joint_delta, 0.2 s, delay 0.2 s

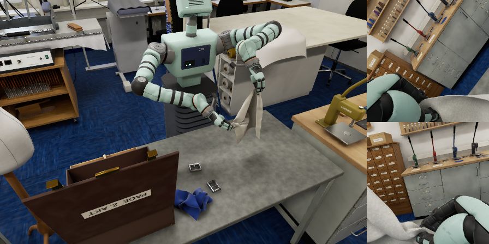R joints 73 50 -82 104 22 -47 164, 568 -34 225, 28 78 -55, 94 -33 1, 0, tips 14 39 102, 19 48 105, 6 41 104. L joints 110 49 -87 97 92 -90 100, 570 89 392, 16 14 -98, -99 2 -16, 0, tips 13 -41 104, 19 -44 106, 4 -34 102. Torso joints 312. Base. Camera 1308 -578 935, -74 30 -61, 38 92 -2

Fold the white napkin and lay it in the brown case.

R347442641476368494533500t504529482i497475487m498492495 L522451490456514469497500t505467477i495529483m501507496 T499 B500500500
